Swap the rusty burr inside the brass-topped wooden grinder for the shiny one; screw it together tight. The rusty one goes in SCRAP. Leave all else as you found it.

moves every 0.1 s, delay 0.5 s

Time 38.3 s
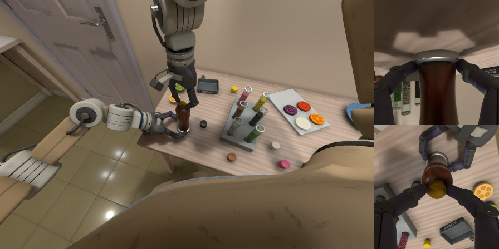C559 R495575319500600500428500569022t500481646i500519647e548491316 L493610319575561524470500595049t500533646i500467647e403577265 E482559

R501498499500443500500t500514494i500478490
R501498499500442500500e498491491
R501498499500443500500t500514495i500478491
R501498499500443500500t500513495
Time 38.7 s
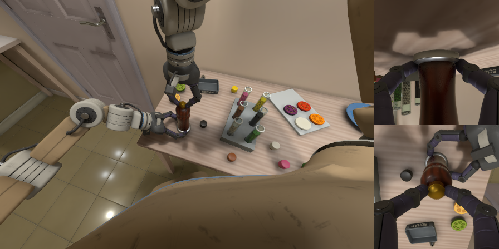C559 R495575319500600500400500510018t500482645i500516646e548488314 L493610318575561524470500595049t500533646i500467647e403577265 E482559

R501498499500444501500
R501498499500443501500i500480491e498492491
R501498499501443500500t500512496i500482493
R500498499501443500500t500511496i500483493
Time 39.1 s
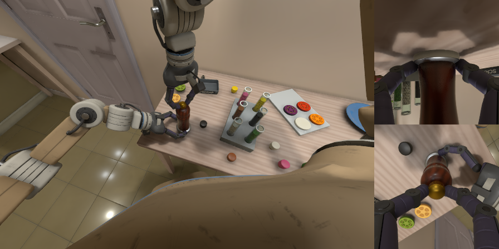C559 R495575319500600500427500432017t500483645i500516646e548484310 L493610318575561524470500595049t500533646i500467647e403577265 E482559

R500498499500443500500t500510496i500484493
R501498499500444500500i500485494e496493491
R501498499500443501500t500509497i500486495
R500498499500443501500
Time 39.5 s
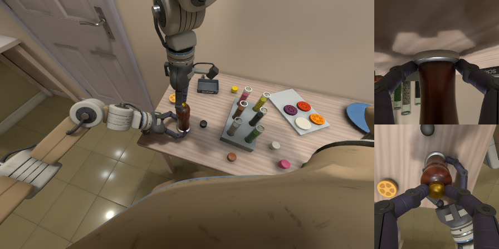C559 R495575319500600499500499400017t500483645i500516646e547481307 L493610318575561524470500595049t500533646i500467647e403577265 E482559

R500498499500443500500i500487495e497498497
R501498499500444500500t500508497e499501500
R501499499500443500500i500488495
R501498498500443501500t500507498i500489496e500501502
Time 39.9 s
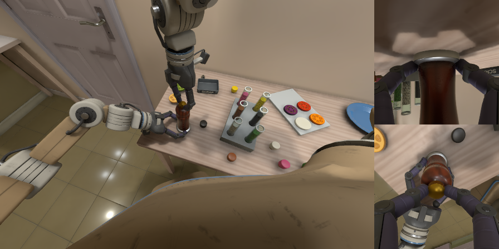C559 R495575319500600500575500434017t500482645i500516646e546478303 L493610319575561524470500595049t500533646i500467647e403577265 E482559

R500498498500445501500
R500499499500444500500e500502502
R501498498501443500500t500506497i500490496
R501498499500442500500t500506498e500502502
